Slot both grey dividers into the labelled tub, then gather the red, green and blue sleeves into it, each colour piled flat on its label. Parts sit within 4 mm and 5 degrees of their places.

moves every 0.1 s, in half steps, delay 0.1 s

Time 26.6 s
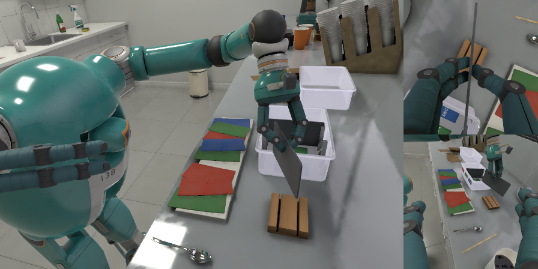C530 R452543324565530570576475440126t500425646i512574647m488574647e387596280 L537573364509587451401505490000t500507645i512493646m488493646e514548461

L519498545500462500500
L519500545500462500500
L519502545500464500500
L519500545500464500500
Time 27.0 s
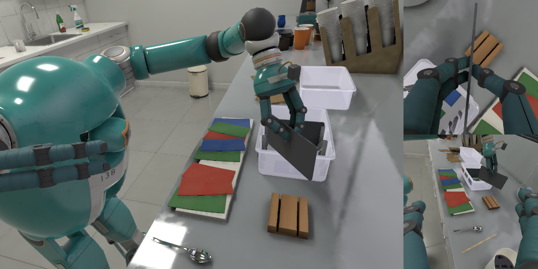C530 R452543324565529570576475440126t500425646i512574647m488574647e387596280 L541572374523586455407505463000t500507645i512493646m488493646e514547469

L519500545502462500500
L519500545502462500500
L519500545500462498500
L517502544500464498500
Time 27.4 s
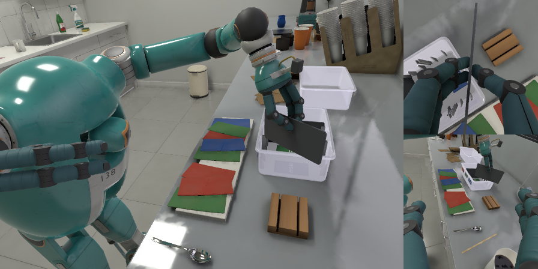C530 R452543324565529570576475440126t500425646i512574647m488574647e387596280 L546573384534587464422505438000t500507645i512493646m488493646e513545475

L519504545500464500500
L521504543500462500500
L519504545500462500500
L519502543500464500500
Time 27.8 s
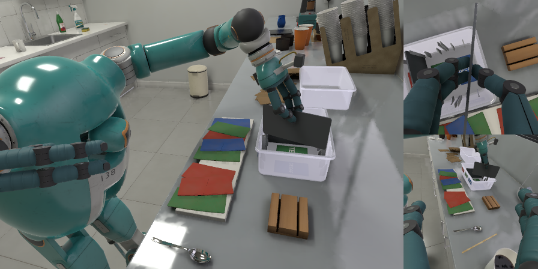C530 R452543324565530570576475440126t500425646i512574647m488574647e387596280 L550573394543586474442505419000t500507645i512493646m488493646e513544479

L519504543502464500500
L517504538502468500500
L514502532500472500500
L508500519500484500500
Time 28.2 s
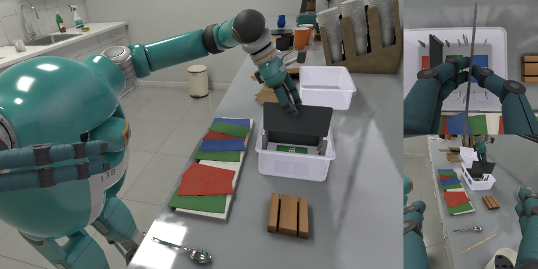C530 R452543324565530570576475440126t500425646i512574647m488574647e387596280 L554574403548587487465505406000t500507645i512493646m488493646e512543481

hold
hold
hold
hold
L500514500498500500500
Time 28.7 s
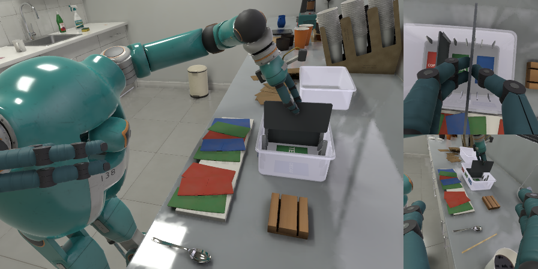C530 R452543324565530570576475440126t500425646i512574647m488574647e387596280 L555574405549587490472505404000t500507645i512493646m488493646e512543482

L500528500
L500532502
L500528500
L500528500
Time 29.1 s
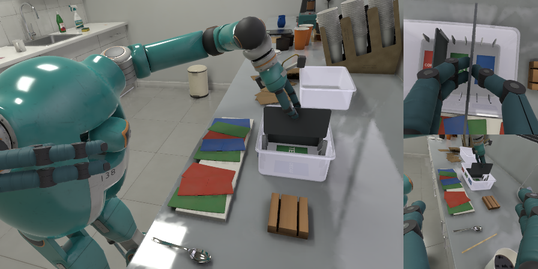C530 R452543324565530570576475440126t500425646i512574647m488574647e387596280 L555579406549586490472504404000t500507645i512493646m488493646e512545483

L500532500
L500544500
L500556500
L500558500
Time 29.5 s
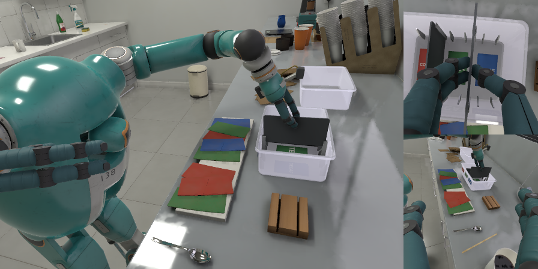C530 R452543324565530570576475440126t500425646i512574647m488574647e387596280 L555585406549586490472504404000t500507645i512493646m488493646e512549484

L500552500
L500540500
L500528500
hold
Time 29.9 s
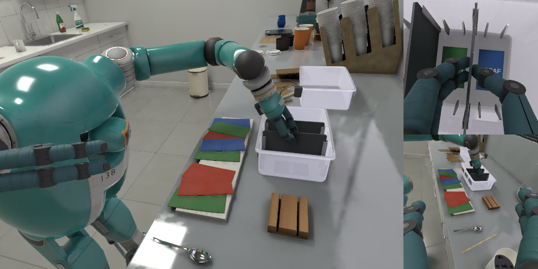C530 R452543324565530570576475440126t500425646i512574647m488574647e387596280 L555597406549587490472504404000t500507645i512493646m488493646e512555485

hold
hold
L500500500500500500500
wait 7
Lt500480489m500518492
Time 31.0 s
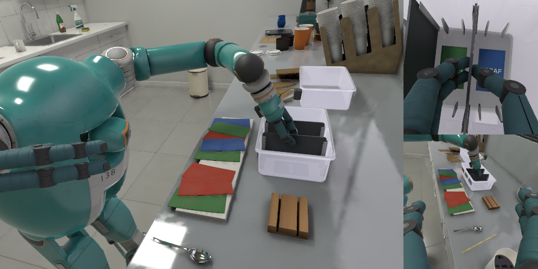C530 R452543324565530570576475440126t500425646i512574647m488574647e387596280 L555598405549586489472504404000t500508645i512493647m488492647e512555485

Lt500490495i500509496m500509496
Lt500501500i500500501m500500501
Lt500501500i500498500m500498500
Lt500502500i500497500m500497500
Lt500503499i500496499m500496499
Lt500506500i500494500m500494500
Li500495500
Lm500497500
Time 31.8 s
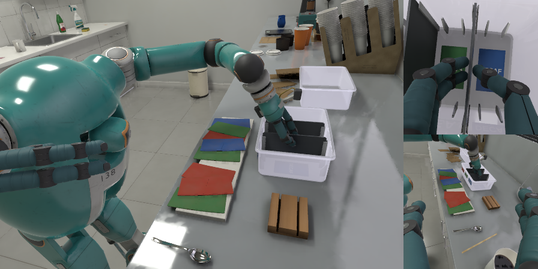C530 R452543324565530570576475440126t500425646i512574647m488574647e387596280 L555599405549586489472504404007t500512644i512488646m488488646e512555485

hold
Lt500501501i500499500m500499500
L500490500t500510500i500491500m500491500
L500474500t500518500i500482500m500483500
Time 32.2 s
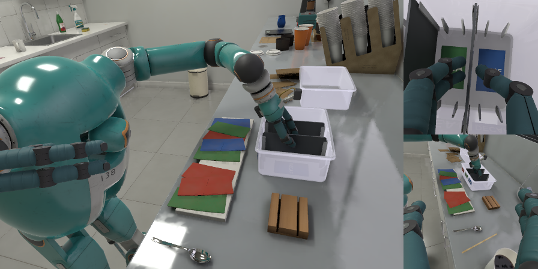C530 R452543324565530570576475440126t500425646i512574647m488574647e387596280 L555599405549586489472504404013t500516645i512485647m488485647e512555485

L498450502502502500500t500524500i500476500m500476500
L494430503502504500500t500526500i500473500m500473500
L483432508506512501500t500527500i500472500m500472500
L468454512512524499500t500527500i500475500m500472500
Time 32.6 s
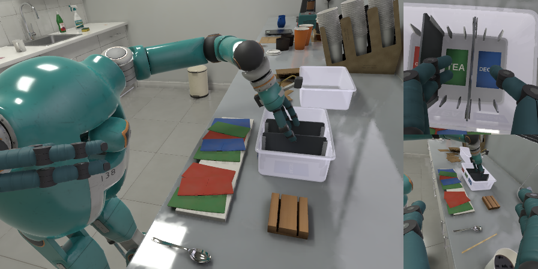C530 R452543324565530570576475440126t500425646i512574647m488574647e387596280 L555589406549586489470505405060t500540646i512462647m488462647e512550485

L462476517516532500500t500528499i500477500m500477500
L459486519518534500500t500518499
L459492521518534500500t500508500i500488499m500490499
L457492519516534498500t500503500m500494499
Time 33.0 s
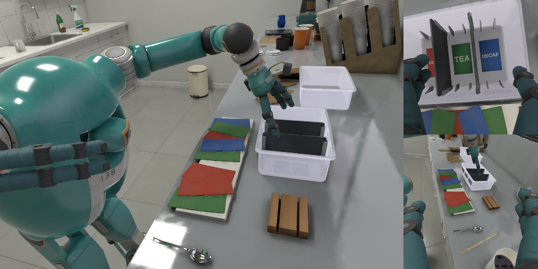C530 R452543324565530570576475440126t500425646i512574647m488574647e387596280 L548582409548587488454514412119t500570646i512434648m488434647e510545489

L457494519516534500500t500501500
L457496519516532502500
L457500519518534504500
L459502519518534504500
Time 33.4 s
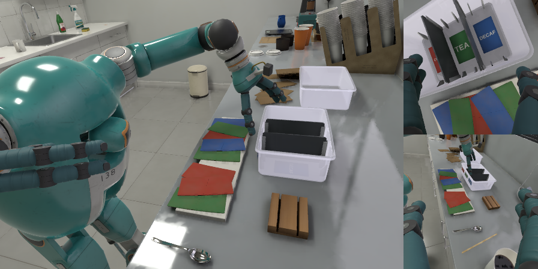C530 R452543324565529570576475440126t500425646i512574647m488574647e387596280 L538580414545588488431526432126t500575646i512426647m488426646e508543494

L459504519515532506500
L459506519515532508500
L459508519517532510500
L457512519517532510500
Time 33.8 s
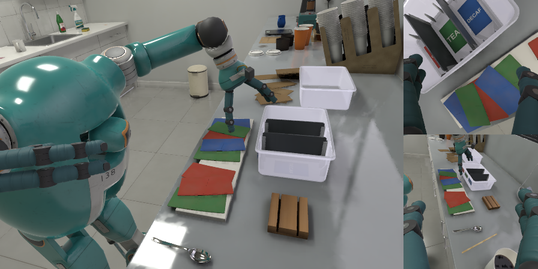C530 R452543324565529570576475440126t500425646i512574647m488574647e387596280 L528581418539591488416530455126t500575645i512426647m488426646e506541499

L459516519515532512500
L459518519516532514500
L459518519516532514500
L459518519516532514500
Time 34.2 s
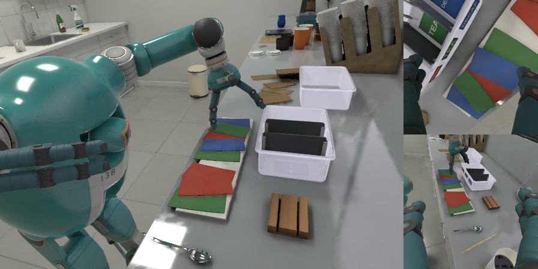C530 R452543324565530570576475440126t500425646i512574647m488574647e387596280 L519584422529595491406527481126t500575645i512426647m488426646e504541501

L462516517515528512500e498498504
L468514514513524512500e498494500
L479510509509516509500e500498500
hold
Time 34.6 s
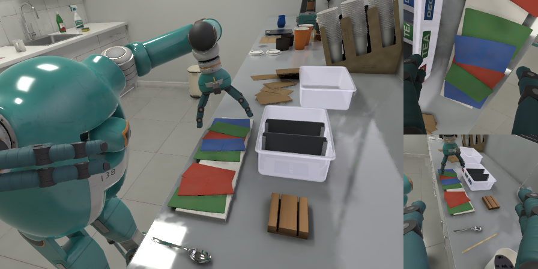C530 R452543324565530570576475440126t500425646i512574647m488574647e387596280 L511588426520598496402520502126t500575645i512426647m488426646e504541502

L498500502502502500500
L500498500
hold
Lt500502499i500498499m500498499
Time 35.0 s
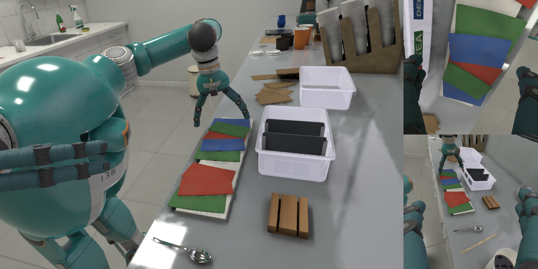C530 R452543324565530570576475440126t500425646i512574647m488574647e387596280 L509589427517599499402517508126t500575645i512426647m488426646e504541502

Lt500509494i500490495m500490495
Lt500519488i500480489m500480489
Lt500523483i500476485m500476485
Lt500518485i500481486m500481486
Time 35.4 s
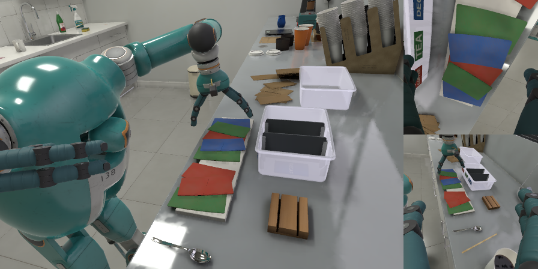C530 R452543324565530570576475440126t500425646i512574647m488574647e387596280 L509589427517599499402517508126t500588638i512412640m488412640e504541502

Lm500489491
Lt500504496m500495496
hold
Lt500499500i500501500m500501500
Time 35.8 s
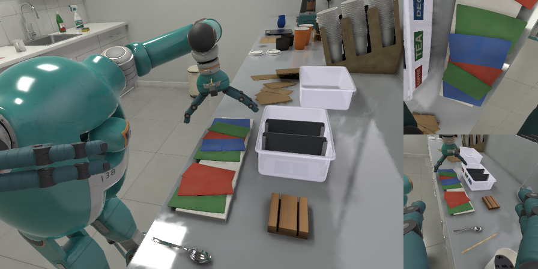C530 R452543324565530570576475440126t500425646i512574647m488574647e387596280 L509589427517599499402517508126t500602626i512398629m488398629e504541502

L500508500t500491508i500511506m500511507
L500522502500500502500t500488510i500513508m500513508
L500538504t500488510i500513508m500513508
L497548506500502502500t500488509i500512509m500511508
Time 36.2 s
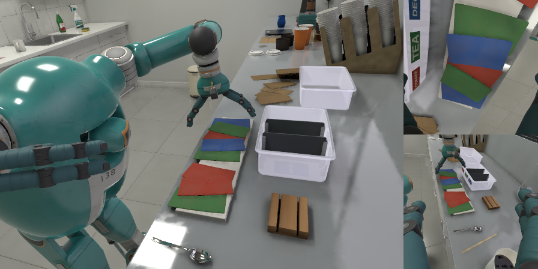C530 R452543324565530570576475440126t500425646i512574647m488574647e387596280 L509592427516599499402516508126t500593633i512409635m488408635e504542502

L497552506500502502500t500489508i500511508m500512508
L499552506500502502500t500499500i500501500m500502501
L500550504500502502500t500495503i500504502m500505503
L498544504t500501500i500502501m500501501
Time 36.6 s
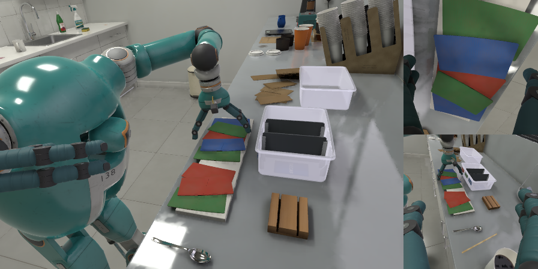C530 R452543324565530570576475440126t500425646i512574647m488574647e387596280 L509603428515599498402515510126t500584640i512418642m488418642e504548504

L498534502500500502500t500496502i500505503m500504502
L500526500t500494502i500506503m500506502
L506518499t500499501i500499500m500502501
L516508498t500498501i500501500m500502501
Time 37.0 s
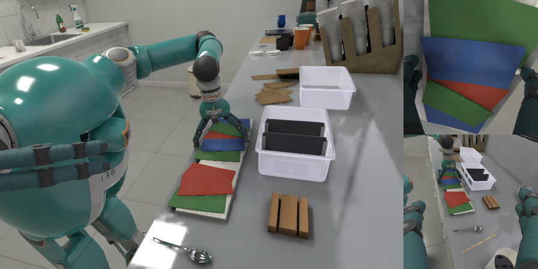C530 R452543324565530570576475440126t500425646i512574647m488574647e387596280 L509610429514599498401514510126t500579642i512423645m488423644e504552505

L522502499t500496502i500502501m500503502
L524500499502500502500t500499501i500501501m500499500
L518506498501500512500t500497502i500503502m500501501
L510514499501500522500t500500501i500499500m500499500
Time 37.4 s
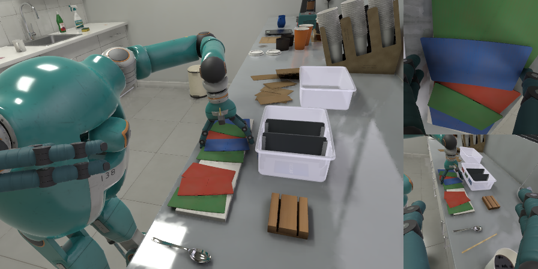C530 R452543324565530570576475440126t500425646i512574647m488574647e387596280 L513611428512599499401512510126t500578644i512423645m488423645e504553504

L502514500502500520500t500495502i500505502m500504502
L498506500t500494501i500505501m500505501
L496500500t500499500i500501500m500505501
L498500500500500500500t500499501m500499500
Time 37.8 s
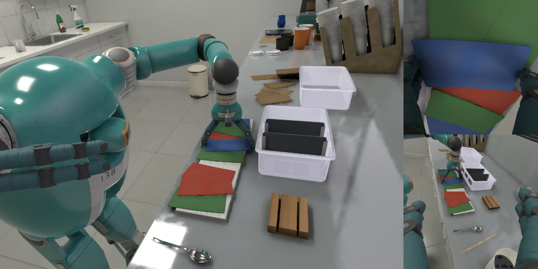C530 R452543324565530570576475440126t500425646i512574647m488574647e387596280 L514613428500600499400500510126t500576644i512425645m488426646e505554503

Lt500495503i500503502m500501501
L500500500t500491504i500505503m500503502
Lt500493503i500506503m500505502
Lt500493503i500508503m500506502
hold
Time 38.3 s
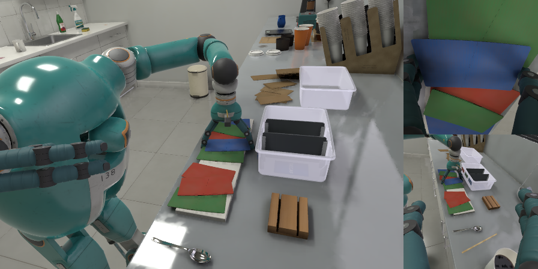C530 R452543324565530570576475440126t500425646i512574647m488574647e387596280 L513612428500600499400500510126t500575645i512424646m488425646e505554503

L500490500
L498472500m500504502
L497444496497502492500e498468498
L495422489494506481500e496454501
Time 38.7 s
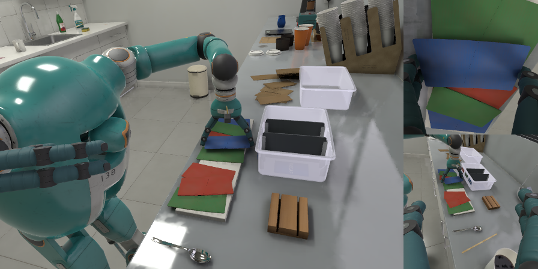C530 R452543324565530570576475440126t500425646i512574647m488574647e387596280 L513608428501600499400501510126t500576645i512425646m488426646e505553503

L500406480493508473500
L510406471491508471500
L531418459493508471500
L556440450495508473500
